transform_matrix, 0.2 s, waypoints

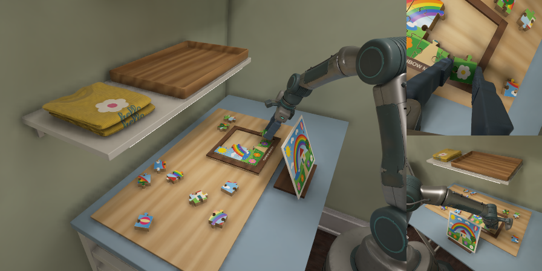R 593 -266 71, 38 5 -92, 44 -89 13, 44. Base. Camera 75 653 694, 60 -59 -54, -71 -71 -1
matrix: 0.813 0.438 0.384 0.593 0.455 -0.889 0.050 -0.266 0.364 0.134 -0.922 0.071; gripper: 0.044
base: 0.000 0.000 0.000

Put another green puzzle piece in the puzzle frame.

matrix: 0.890 0.252 0.379 0.589 0.253 -0.966 0.050 -0.278 0.379 0.052 -0.924 0.063; gripper: 0.034
